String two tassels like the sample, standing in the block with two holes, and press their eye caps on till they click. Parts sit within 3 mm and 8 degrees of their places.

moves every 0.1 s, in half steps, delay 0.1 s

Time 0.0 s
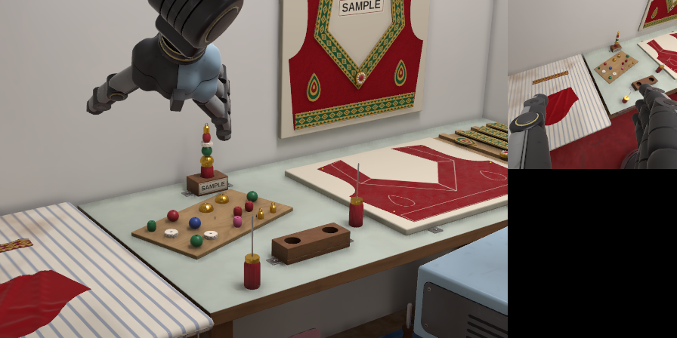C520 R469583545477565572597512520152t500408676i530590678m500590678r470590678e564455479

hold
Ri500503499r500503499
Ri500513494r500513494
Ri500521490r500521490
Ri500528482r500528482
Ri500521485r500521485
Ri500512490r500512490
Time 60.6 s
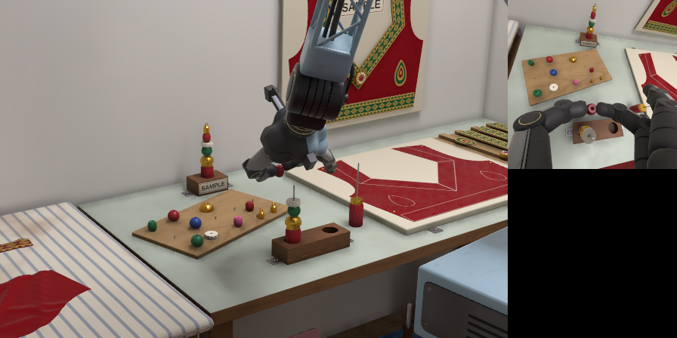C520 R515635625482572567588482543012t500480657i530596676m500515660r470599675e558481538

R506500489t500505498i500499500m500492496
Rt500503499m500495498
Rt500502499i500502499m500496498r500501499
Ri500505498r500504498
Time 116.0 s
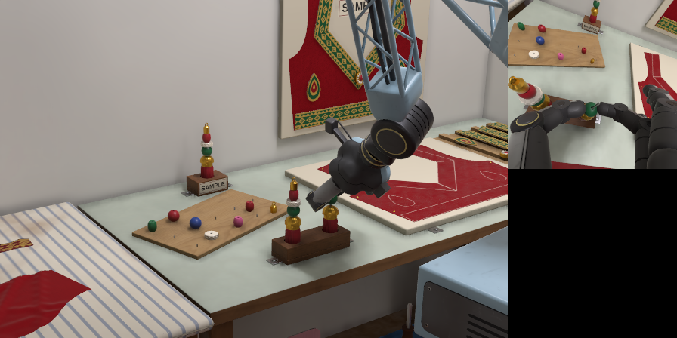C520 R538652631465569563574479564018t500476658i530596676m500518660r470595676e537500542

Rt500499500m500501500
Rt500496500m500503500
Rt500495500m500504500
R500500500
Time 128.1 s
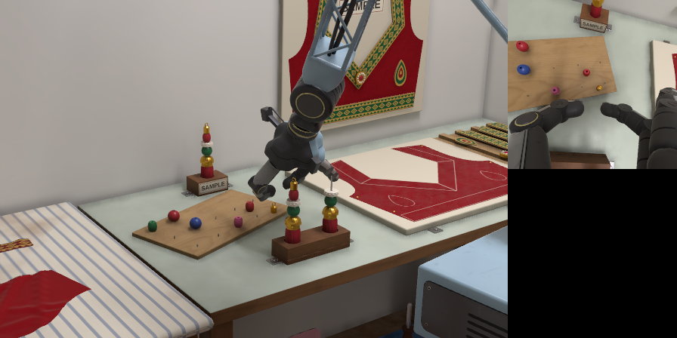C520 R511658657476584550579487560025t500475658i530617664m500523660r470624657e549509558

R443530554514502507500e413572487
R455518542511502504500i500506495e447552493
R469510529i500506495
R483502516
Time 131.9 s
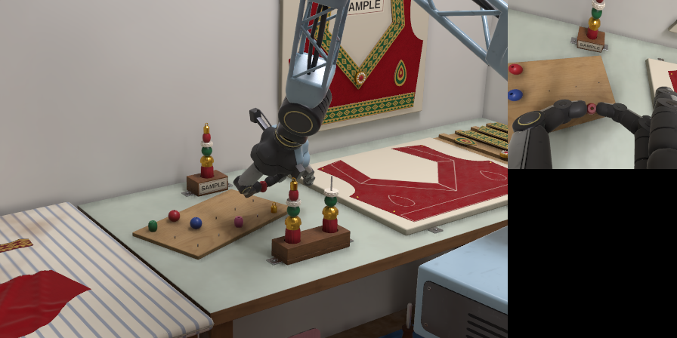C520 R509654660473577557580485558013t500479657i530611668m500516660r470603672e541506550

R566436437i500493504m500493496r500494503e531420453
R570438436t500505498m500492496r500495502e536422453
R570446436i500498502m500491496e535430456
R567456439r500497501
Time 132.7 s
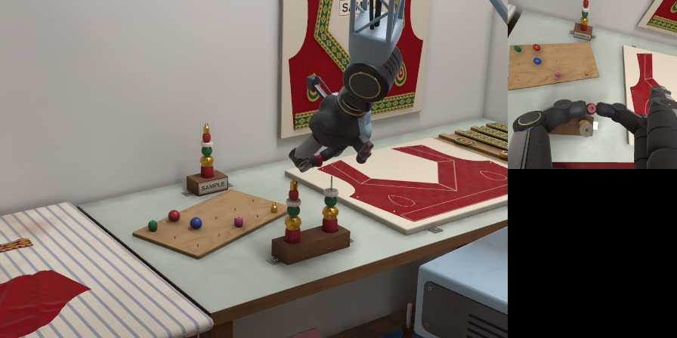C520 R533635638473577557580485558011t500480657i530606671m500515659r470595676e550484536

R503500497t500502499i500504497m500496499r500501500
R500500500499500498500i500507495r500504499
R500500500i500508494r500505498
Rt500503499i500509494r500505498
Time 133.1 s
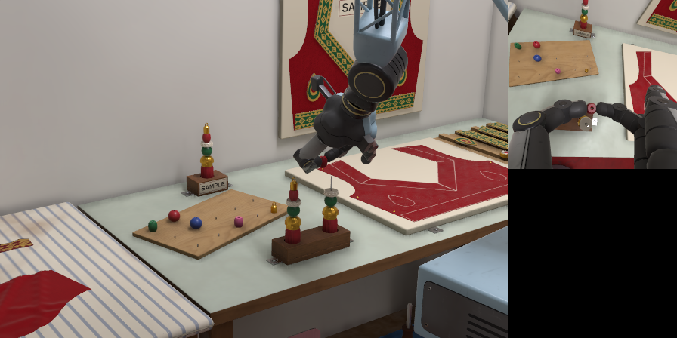C520 R534635637474578557580484558012t500480658i530603674m500515660r470596675e551483535

hold
hold
hold
R501500497r500501499
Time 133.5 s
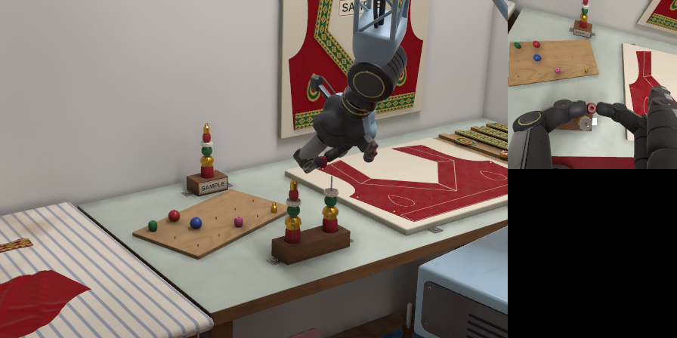C520 R534635637474578557580484558012t500480658i530607671m500515660r470601673e551483535

R504500494
R506500493
R507500490
R507500490
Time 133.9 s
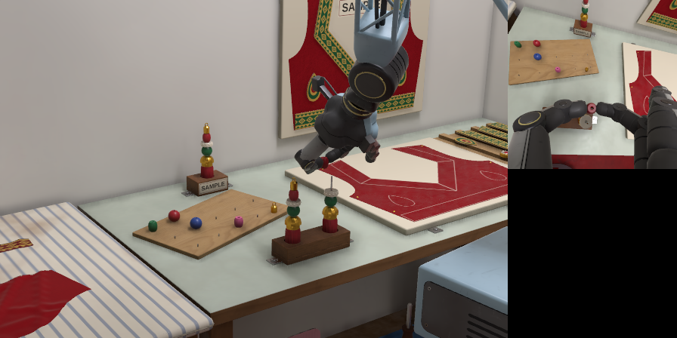C520 R535635636474578557580484558012t500480658i530608670m500515660r470602673e551483535

R507498490
R507498492
R507500492
R505502491
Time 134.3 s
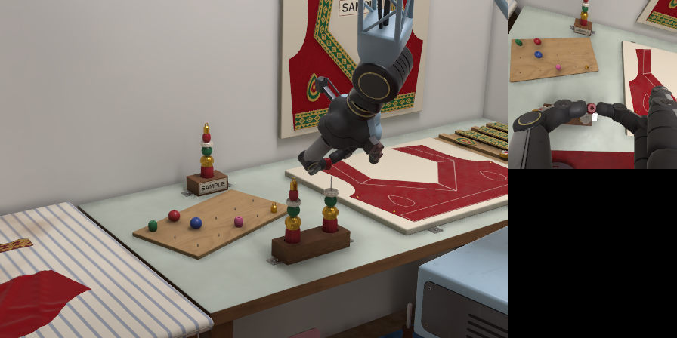C520 R536635633474578557580484558012t500480658i530608670m500515660r470602673e551482534

R505502491
R507502490e490500493
R507502490
R503504492
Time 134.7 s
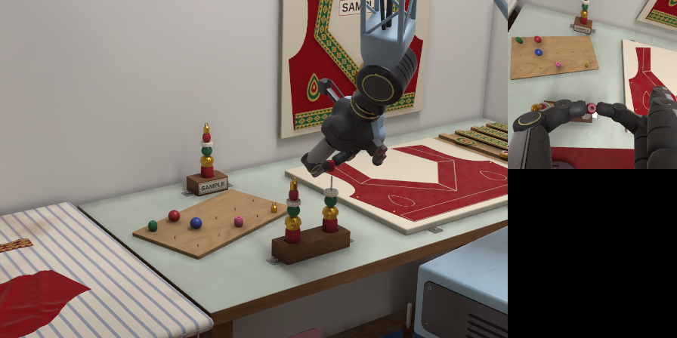C520 R538635632474578557580484558012t500480658i530608670m500515660r470602673e550482533

R504506494
R505506496
R502506499
R500506500
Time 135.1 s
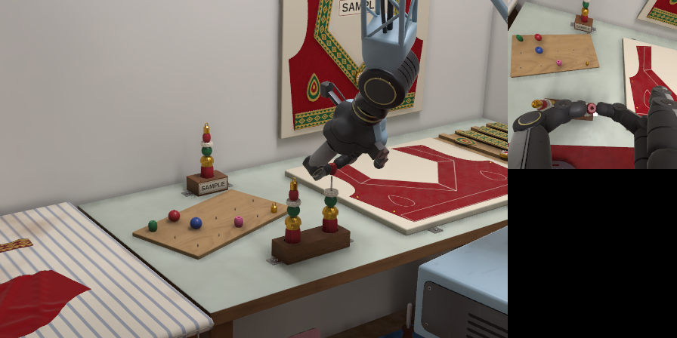C520 R538636631474578557580484558012t500480658i530608670m500515660r470602673e549483533

R500508500
R500508500
R500508500
R500506500
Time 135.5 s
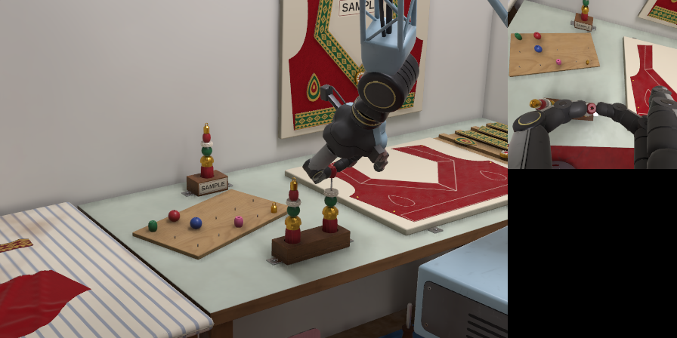C520 R538638631474578557580484558012t500480658i530608670m500515660r470602673e548484534

hold
hold
hold
R500512500
R500522500t500502499m500497498
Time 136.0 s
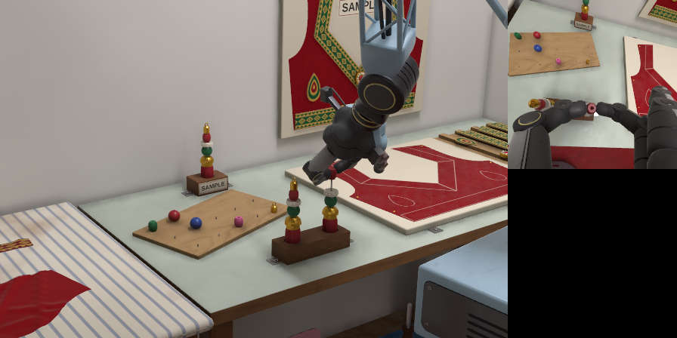C520 R538639631474578557580484558012t500480658i530608670m500515660r470602673e547485534

R500528500t500501500i500501499m500499500
R500524500t500499500i500501500m500501500
R500516500
Rt500499500i500502499m500501500
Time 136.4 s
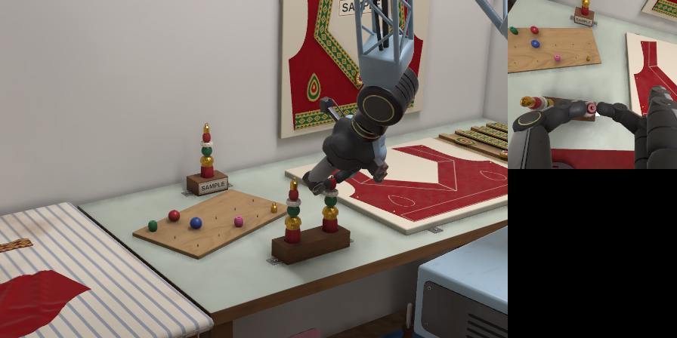C520 R538644631474578557580484558015t500479658i530607671m500517661r470602673e544489537

Rt500498500
Rt500496500i500499501m500503500
Ri500499500m500503500
Ri500504497m500504500r500505497
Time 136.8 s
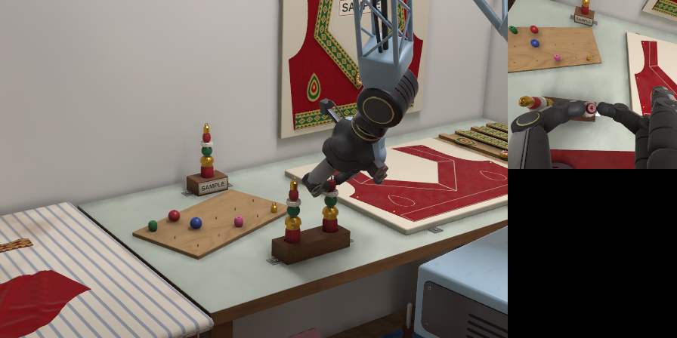C520 R538644631474578557580484558018t500477658i530608670m500518661r470602673e544489537

R499498503t500501500i500508494m500501500r500513492
R488490517496504500500t500502500i500512492m500500499r500515490
R475482533490506498500r500514490e527488507
R471492542488508497500t500502500i500512490r500511492e528496518
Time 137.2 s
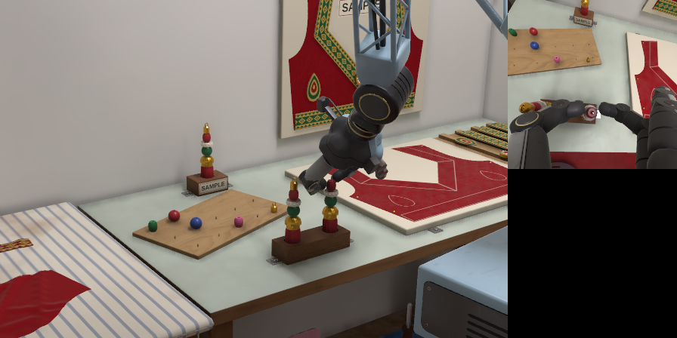C520 R536643634475580555581486557020t500477658i530614666m500520660r470616664e547488538

R469508543488508497500i500510492r500508494
R471518542487508495500i500508493r500505496
R472518541487510495500
R475520537488510497500
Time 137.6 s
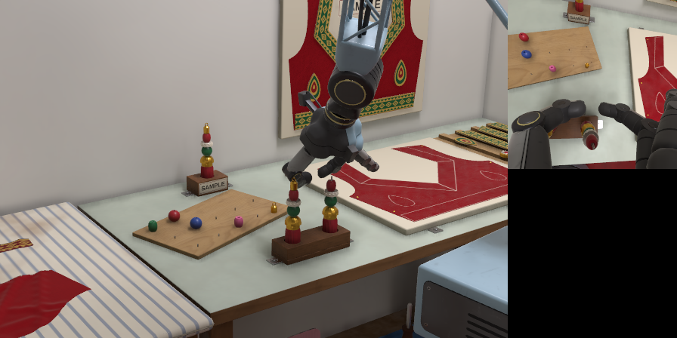C520 R530646643482585549584488553019t500478658i530624658m500520660r470624658e556490547

R474526536486510498500
R477528537485508496500r500501499
R477530537485510496500e549550561
R466542546480514496500e526572563
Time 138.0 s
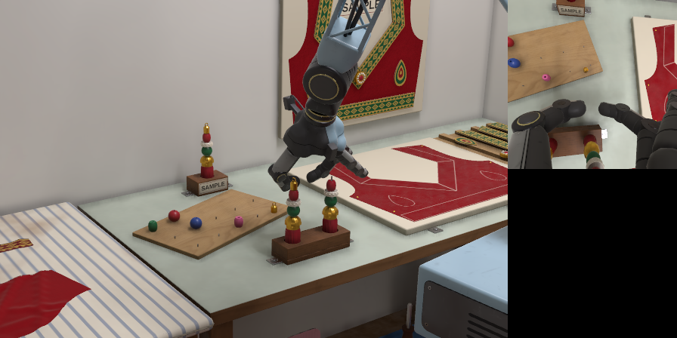C520 R525651650487590542587490548019t500478658i530624657m500520660r470623658e567495557

R457554556475516494500r500502498e502596567
R457558565475516494500e483606560
R455550562479514496500e477608552
R461534550486510498500
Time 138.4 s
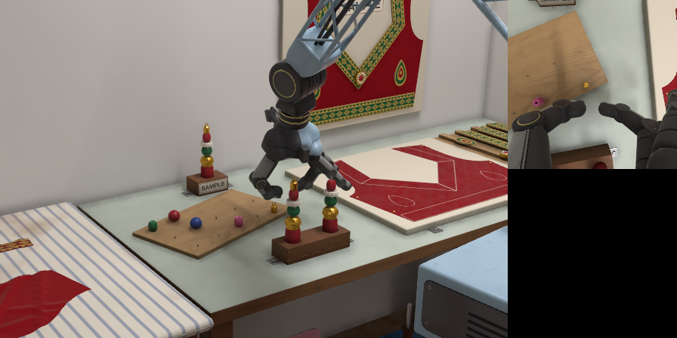C520 R517662661496596527592493539019t500478658i530624657m500520660r470623659e568514571

R473520543493506499500
R482508528497502499500
R489502514
hold
